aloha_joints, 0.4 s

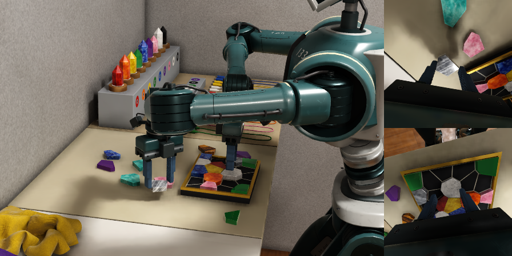R joints 86 27 -104 128 -103 80 97, 290 -60 58, 1 0 -100, -10 100 0, 55. L joints 88 29 -104 100 -94 76 -150, 441 97 50, -1 0 -100, -66 -75 0, 53. Torso joints 392. Base. Camera 17 1420 715, 24 -91 -35, -96 -26 3
[1.537, 0.514, -1.809, 1.742, -1.639, 1.328, -2.622, 0.48, 1.508, 0.473, -1.816, 2.238, -1.795, 1.391, 1.696, 0.50, 0.392, 0.000, 0.000, 0.000]

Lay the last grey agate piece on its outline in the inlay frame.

[1.576, 0.493, -1.796, 1.974, -1.649, 1.374, -2.567, 0.43, 1.559, 0.729, -1.803, 2.226, -1.731, 1.385, 1.616, 0.50, 0.391, 0.000, 0.000, 0.000]
